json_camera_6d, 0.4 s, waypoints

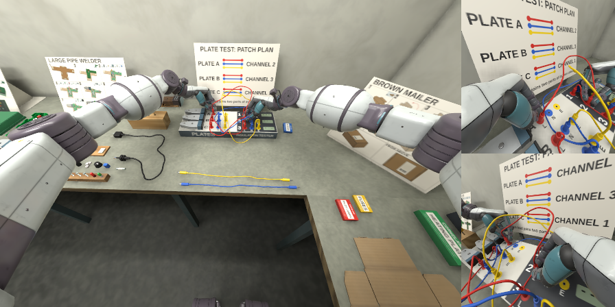R 82 -190 805, -64 60 48, -21 -74 64, 0, tips 22 45 153, 25 70 154, 9 56 79. L -100 -243 845, 53 72 46, -44 69 -58, 0, tips 14 -60 148, 27 -64 153, 9 -56 80. Base. Camera 1353, 0 -63 -78
{"right": {"position": [0.082, -0.190, 0.805], "rotation": [-0.741, -0.310, -0.596, -0.210, -0.736, 0.643], "gripper": 0.000, "thumb": [0.022, 0.045, 0.153], "index": [0.025, 0.070, 0.154], "middle": [0.009, 0.056, 0.079]}, "left": {"position": [-0.100, -0.243, 0.845], "rotation": [0.728, -0.105, -0.677, -0.437, 0.691, -0.576], "gripper": 0.000, "thumb": [0.014, -0.060, 0.148], "index": [0.027, -0.064, 0.153], "middle": [0.009, -0.056, 0.080]}, "base": [0.000, 0.000, 0.000]}

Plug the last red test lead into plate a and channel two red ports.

{"right": {"position": [0.082, -0.190, 0.805], "rotation": [-0.741, -0.308, -0.597, -0.212, -0.736, 0.643], "gripper": 0.000, "thumb": [0.024, 0.068, 0.144], "index": [0.028, 0.048, 0.145], "middle": [0.009, 0.056, 0.079]}, "left": {"position": [-0.100, -0.240, 0.845], "rotation": [0.727, -0.106, -0.678, -0.438, 0.688, -0.578], "gripper": 0.010, "thumb": [0.023, -0.035, 0.154], "index": [0.024, -0.078, 0.155], "middle": [0.009, -0.054, 0.093]}, "base": [0.000, 0.000, 0.000]}
